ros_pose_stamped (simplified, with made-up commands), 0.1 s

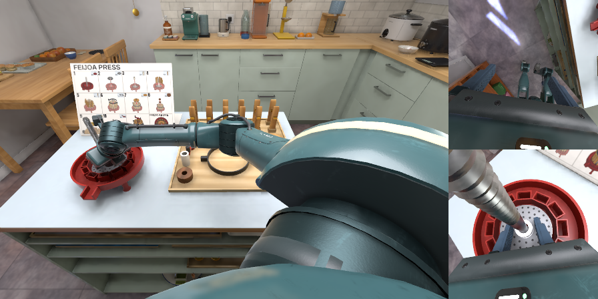R 670 -162 74, 66 7 -75, 10 -99 0, 44. L 413 225 341, 0 0 -100, 0 -100 0, 110. Base. Head -50 41. Camera 84 -64 514, 49 -58 -66, -76 -65 0
right_pose: {position: {x: 0.6705, y: -0.1616, z: 0.0739}, orientation: {x: -0.933, y: -0.048, z: -0.355, w: 0.019}}
right_gripper: {position: 0.0435}
left_pose: {position: {x: 0.4126, y: 0.2251, z: 0.3414}, orientation: {x: -1.000, y: 0.000, z: 0.000, w: 0.000}}
left_gripper: {position: 0.1100}
base: {forward: 0.0000, left: 0.0000, turn_left: 0.000}
head: {pan: -0.869, tilt: 0.717}

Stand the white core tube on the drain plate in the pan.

right_pose: {position: {x: 0.6632, y: -0.1631, z: 0.0819}, orientation: {x: -0.934, y: -0.048, z: -0.355, w: 0.019}}
right_gripper: {position: 0.0525}
left_pose: {position: {x: 0.4128, y: 0.2254, z: 0.3415}, orientation: {x: -1.000, y: 0.000, z: 0.000, w: 0.000}}
base: {forward: -0.0002, left: -0.0002, turn_left: 0.000}
head: {pan: -0.867, tilt: 0.717}
